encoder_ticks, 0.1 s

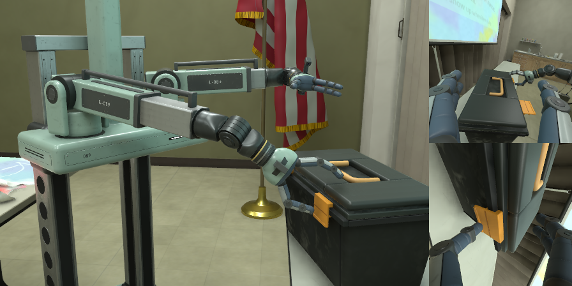R joints -10 84 151 35 -39 -57, 768 46 226, 65 48 -59, 34 51 79, 88, tips 0 -39 144, 12 68 145, -12 65 145. L joints 52 92 36 86 -87 9, 531 386 430, 81 -58 -7, -57 -81 11, 126, tips 0 75 145, 12 -74 147, -12 -74 147. Torso joints 660. Camera 1282 -801 578, -69 68 -23, 70 71 -1
1935,3004,151,2450,1607,1399,88,0,-39,144,12,68,145,-12,65,145,2635,3098,36,3026,1055,2149,126,0,75,145,12,-74,147,-12,-74,147,660

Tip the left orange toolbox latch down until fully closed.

1899,3071,137,2318,1522,1525,95,0,-53,145,12,60,146,-12,57,146,2635,3097,36,3025,1055,2149,126,0,75,145,12,-74,147,-12,-74,147,660
